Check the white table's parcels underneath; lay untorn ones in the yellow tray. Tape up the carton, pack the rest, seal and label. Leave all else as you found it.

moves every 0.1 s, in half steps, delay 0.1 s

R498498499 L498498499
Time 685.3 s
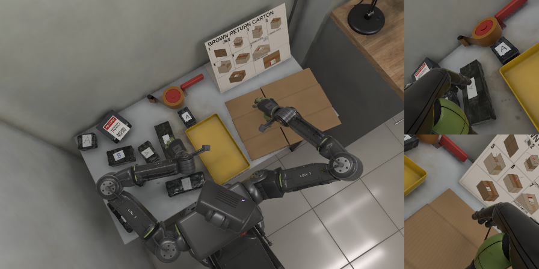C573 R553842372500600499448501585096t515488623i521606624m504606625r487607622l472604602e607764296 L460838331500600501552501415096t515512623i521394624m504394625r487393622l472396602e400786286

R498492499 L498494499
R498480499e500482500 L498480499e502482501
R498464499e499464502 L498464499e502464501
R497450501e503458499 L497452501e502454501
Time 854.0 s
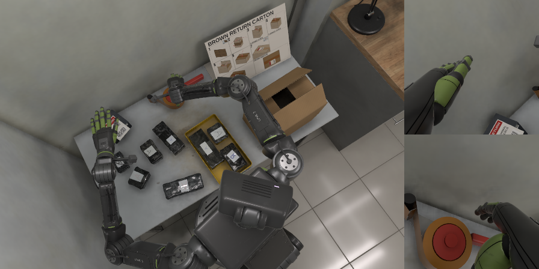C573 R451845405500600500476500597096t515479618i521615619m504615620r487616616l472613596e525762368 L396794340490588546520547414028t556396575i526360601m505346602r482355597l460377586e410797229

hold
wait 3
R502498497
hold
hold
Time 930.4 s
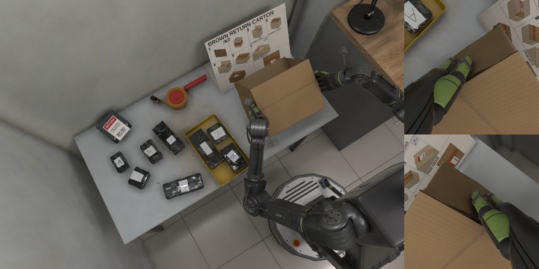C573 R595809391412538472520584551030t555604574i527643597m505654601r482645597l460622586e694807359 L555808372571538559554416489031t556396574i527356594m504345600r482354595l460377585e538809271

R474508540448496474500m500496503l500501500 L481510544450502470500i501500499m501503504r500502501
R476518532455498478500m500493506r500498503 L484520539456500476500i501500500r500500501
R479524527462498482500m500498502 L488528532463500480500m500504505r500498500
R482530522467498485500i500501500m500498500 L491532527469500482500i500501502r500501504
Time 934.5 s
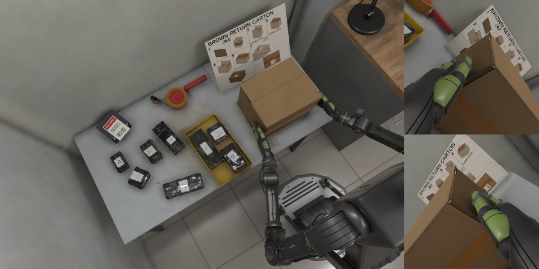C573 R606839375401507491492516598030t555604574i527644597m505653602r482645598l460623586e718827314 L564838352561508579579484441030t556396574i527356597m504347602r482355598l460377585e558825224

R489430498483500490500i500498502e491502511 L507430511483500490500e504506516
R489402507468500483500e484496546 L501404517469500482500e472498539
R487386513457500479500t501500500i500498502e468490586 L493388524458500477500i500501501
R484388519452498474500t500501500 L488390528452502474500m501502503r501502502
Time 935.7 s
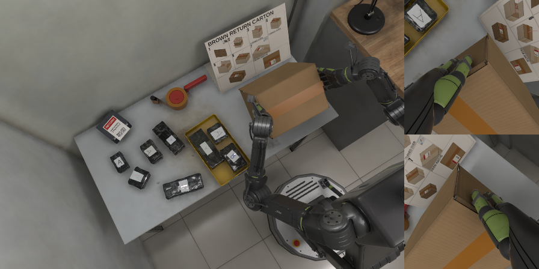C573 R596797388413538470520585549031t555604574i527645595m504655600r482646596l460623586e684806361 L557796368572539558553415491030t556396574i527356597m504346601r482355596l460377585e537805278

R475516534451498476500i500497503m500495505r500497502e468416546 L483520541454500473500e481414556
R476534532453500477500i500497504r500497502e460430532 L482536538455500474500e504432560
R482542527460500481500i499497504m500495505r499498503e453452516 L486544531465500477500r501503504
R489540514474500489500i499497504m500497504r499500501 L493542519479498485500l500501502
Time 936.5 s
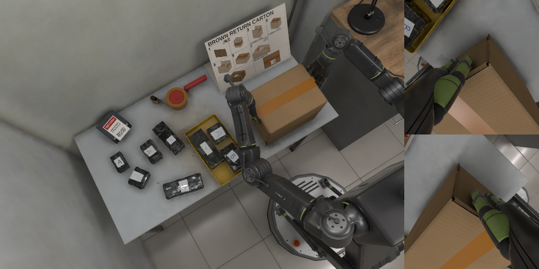C573 R592809399424540449543590507028t555604574i527642598m505652603r482643599l460623586e673787372 L550809378584540537528410534029t556396574i526357597m505348604r483357599l460378586e536785296

R541462497524500514500i500501499m500502498 L483456458527500514500m499499498r499498498e456510437
R542442483536500521500i501502498m500503497 L496434449537500520500e448506418
R540428472544500524500m500502497 L506420446544500524500l500499499
R537416464548500526500i500501499m500501499 L514412445548500526500r500499499
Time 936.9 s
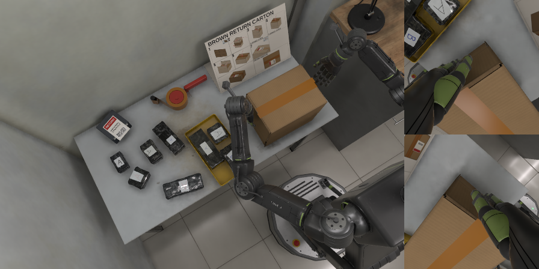C573 R600801399419540457534591522029t555604574i527643598m505652603r482645597l460623586e686790371 L546800370579541545537409517030t556396574i526356597m504347602r482356598l460378585e527787282

R535416465548500526500 L514414453546502525500
R528430472538500522500 L511428462539502521500
R518448481528498516500 L508448475530502513500
R509474489514498508500 L503474488
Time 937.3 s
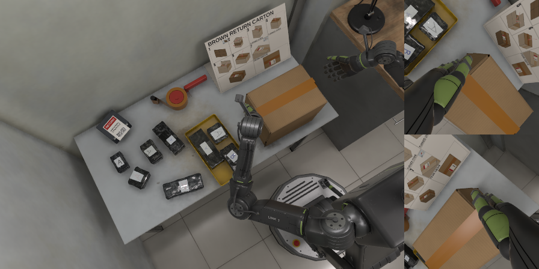C573 R607784393412537471518583552030t555604574i527644597m505654602r482645598l460623586e700792369 L548782360571538559554417487030t556396574i526356597m504347602r482355597l460377585e522788267

L500492496503500502500
L501498498500500500500
hold
R501492498 L501494498
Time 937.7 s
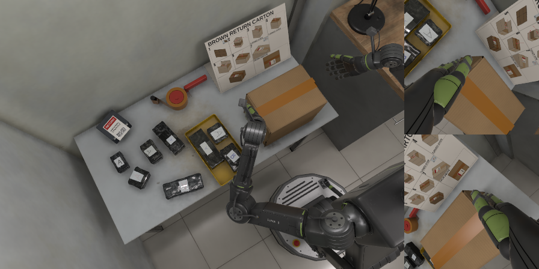C573 R608781392411536472515581557030t555604574i527644597m505653602r482645598l460623586e702792369 L548779359570536561557420482030t556396574i526356597m504347602r482355597l460377585e521789265

R500476500503500499500 L501480498501502503500
R497462505509500496500 L499468502502506508500
R489456514524500491500 L497468510507514520500
R481456524537500485500 L495480516511522532500
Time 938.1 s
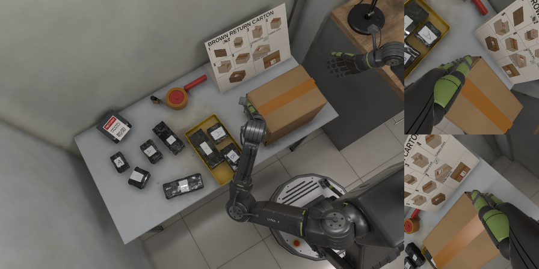C573 R608777392411538473516579560030t555604574i527644597m505653602r482645598l460623586e700789370 L548776359571538560558421480030t556396574i526356597m504347602r482355597l460377585e521786267

R474466531545500478500 L493496519513528540500
R473476533552498475500 L492508521515532546500
R476480530554498472500 L492512521516534547500
R479484527552498470500 L493514519516534547500
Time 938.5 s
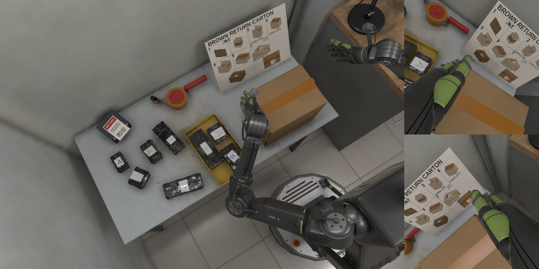C573 R603771400419557488524552582030t555604574i527644597m505653602r482645598l460623586e693779375 L547775363569553549572443461030t556396574i526356597m504347602r482355597l460377585e520783270

R480490523551496469500 L493520519516532547500
R480498518550496467500 L495526520518532548500
R482502515550498467500e480470507 L495532520518534548500
R481506512548498466500e476476505 L495534520516534547500
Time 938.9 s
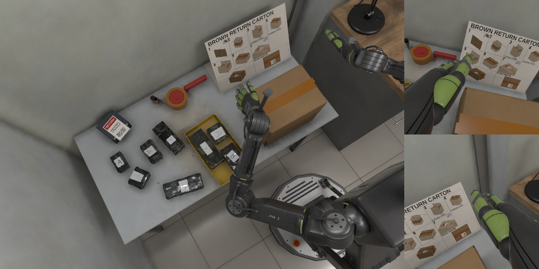C573 R599770407435575512529510595030t555604574i527644597m505653602r482645598l460623586e687772377 L544781368557571541574477436030t556396574i526356597m504347602r482355597l460377585e520783269

R483508509546498465500e473482503 L495534520516532547500
R483510506547498463500e471484502 L498538520516532547500
R483516501547498463500 L499544518515532549500
R482522499546500465500 L496550519515532549500
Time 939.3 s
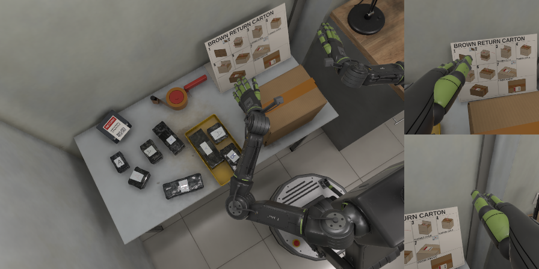C573 R595772410456581540523467592030t555604574i527644597m505653602r482645598l460623586e682767378 L542789373539584537557510418030t556396574i526356597m504347602r482355597l460377585e520786267

R482528494546502465500 L496556519516534547500
R482530492546504462500e461500495 L496558519516534547500
R482532487545504464500e459498494 L497558517517532545500
R486528485542504469500e460502493 L498552515515528541500
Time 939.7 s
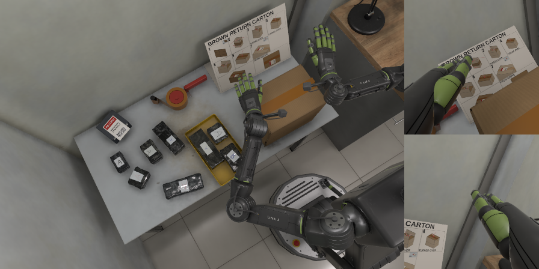C573 R592778411479570568509432573030t555604574i527644597m505653602r482645598l460623586e675767377 L540802377516590540526535410030t556396574i526356597m504347602r482355597l460377585e521789264

R491522488531504474500e469504493 L498540511511522532500
R495514492521504484500e474502494 L500524507508514521500
R500506496509502493500 L503510502504506509500
L503502499501502503500
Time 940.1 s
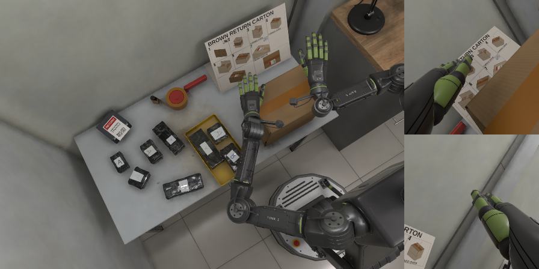C573 R590783409493554584496416554030t555604574i527644597m505653602r482645598l460623586e668767376 L538811380501588547500547412030t556396574i526356597m504347602r482355597l460377585e522791263

R503498499500500500500
hold
hold
hold
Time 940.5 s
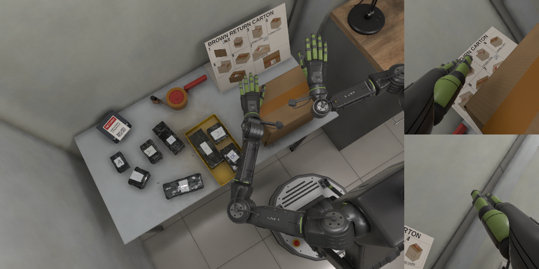C573 R589783409493553585496415553030t555604574i527644597m505653602r482645598l460623586e667767376 L538812381500588547499547412030t556396574i526356597m504347602r482355597l460377585e522791262

hold
R504498500 L504496500
hold
R505498499
hold
R503498499 L504498498
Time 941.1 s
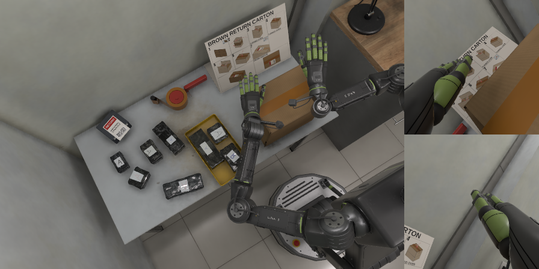C573 R590783409493553584496415553030t555604574i527644597m505653602r482645598l460623586e668767376 L539812381500588547499547412030t556396574i526356597m504347602r482355597l460377585e522791263

hold
Rt507496501i500499501
Rt527473512i498495504m500498501r501500500l500501499
Rt528440529i496491507m500488506r502498501l502501499
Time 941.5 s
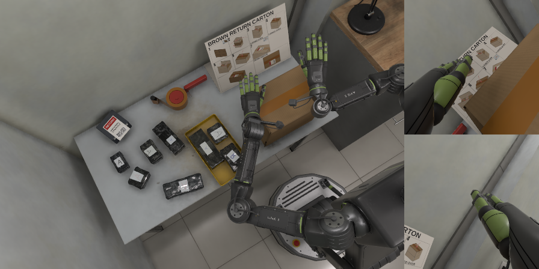C573 R590783409493553584496415553030t557603574i527643597m505653602r482645598l460623586e668767376 L539812381500588547499547412030t556396574i526356597m504347602r482355597l460377585e522792263

Rt502410539i495490508m499482506r504491505l506501499
Rt456398528i497491506m499484503r504490505l508501499
Rt436416506i498495503r503490504l507501499
Rt449454494m500495499l504501499
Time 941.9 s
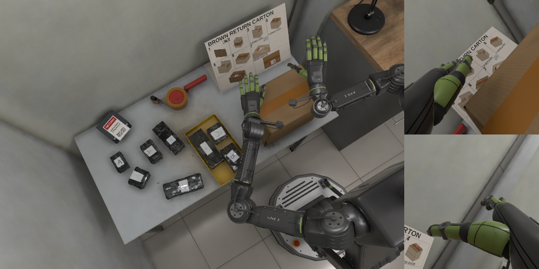C573 R590783409493553585496415553096t569514616i522632606m504635609r486637603l466624584e668767376 L539812381500588547499547412030t556396574i526356597m504347602r482355597l460377585e522792263

Rt473478489r501497501
Rt490492492
Rt495496495 B501501500
Rt498498498 B503505502
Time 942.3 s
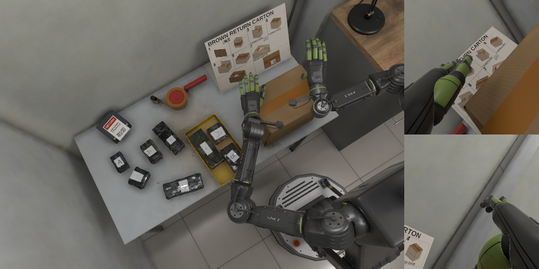C573 R590783409493553584496415553096t517465608i521630607m504630608r487631605l469625584e668767376 L539812381500588547499547412030t556396574i526356597m504347602r482355597l460377585e522792263

B507512504
B511520506
L494500499 B515528507
B519534509
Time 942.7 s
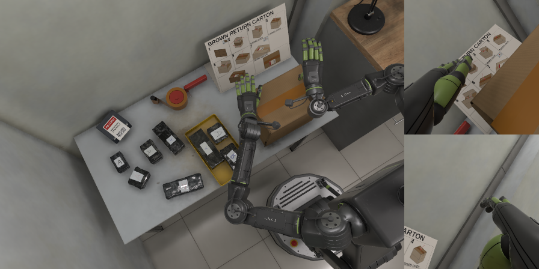C573 R584783409492553584495415553096t515464606i521630607m504630608r488631605l469625583e661767376 L533811380499588547500547412030t556396574i526356597m504347602r482355597l460377585e516792262

B522540511
B525545513
B527550514
B529554516
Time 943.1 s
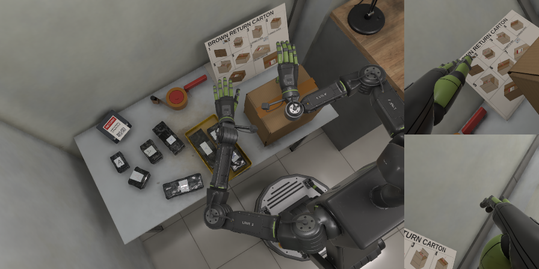C573 R559783406490553584493415553096t515464606i521630607m504630608r488631605l469625583e638767376 L509812376498588547503547412030t556396574i526356597m504347602r482355597l460377585e497792257

B531557516
B533559517
B534560517
B534561518
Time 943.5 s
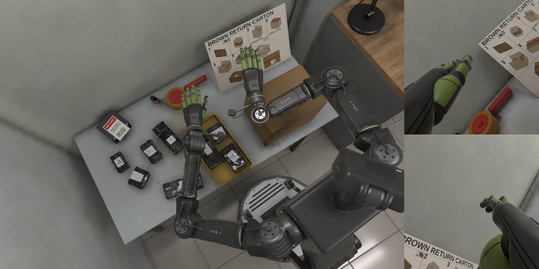C573 R523783401486553583491415552096t515464606i521630607m504630608r488631605l469625583e604767375 L475812368496588547507547412030t556396574i526356597m504347602r482355597l460377585e469792249

B533561517
B532559517
B531557516
B529554515
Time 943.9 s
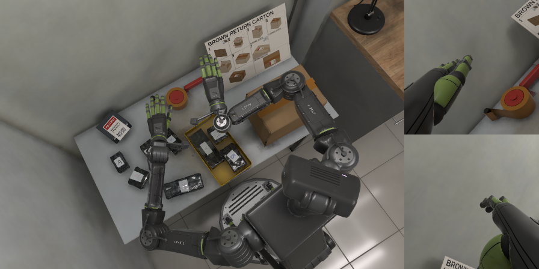C573 R485783394481553583488415552096t515464606i521630607m504630608r488631605l469625583e568767372 L439812358494588546512547412030t556396574i526356597m504347602r482355597l460377585e440792239

B527550514
B525545513
B522539511
B519533509
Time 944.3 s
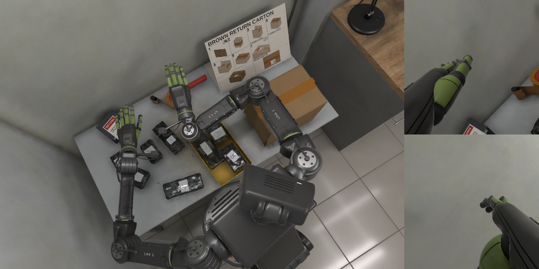C573 R454783386478553582486415551096t515464606i521630607m504630608r488631605l469625583e538767369 L410812349492588546516547413030t556396574i526356597m504347602r482355597l460377585e416792230

B515527508
B511520506
B507512504
B503505501
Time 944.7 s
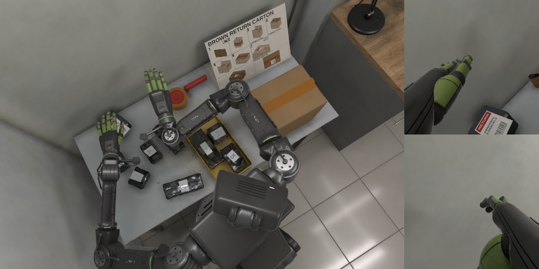C573 R437783381476553581484415551096t515464606i521630607m504630608r488631605l469625583e521767366 L393812343491588546518547414030t556396574i526356597m504347602r482355597l460377585e403792224

hold
hold
hold
hold
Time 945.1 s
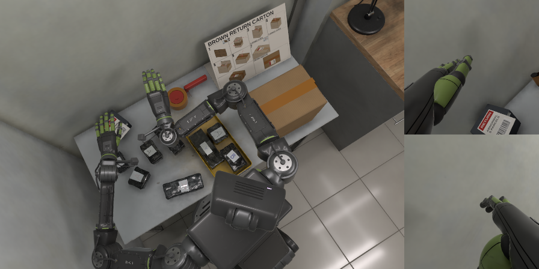C573 R437783381475553581485415551096t515464606i521630607m504630608r488631605l469625583e520767366 L393811343490588546518547414030t556396574i526356597m504347602r482355597l460377585e401792224

hold
hold
hold
hold
